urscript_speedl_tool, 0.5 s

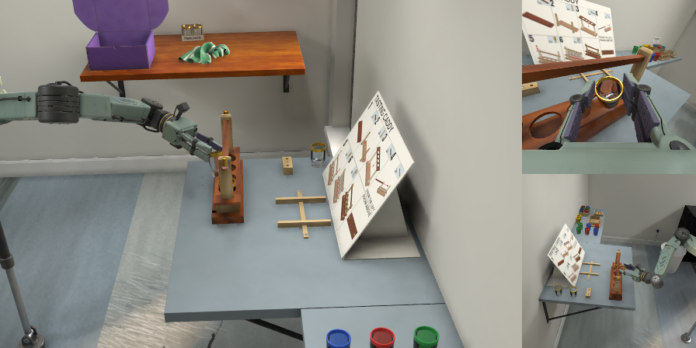R -156 798 1549, 78 21 -59, -57 -18 -81, 45. Base. Camera 942, -1 49 87, 100 2 0

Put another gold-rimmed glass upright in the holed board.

speedl(in_tool([-0.007, -0.014, 0.043, 0.09, -0.24, 0.19]), a=5)
rq_move(171)
set_base([0.000, 0.000, 0.000])
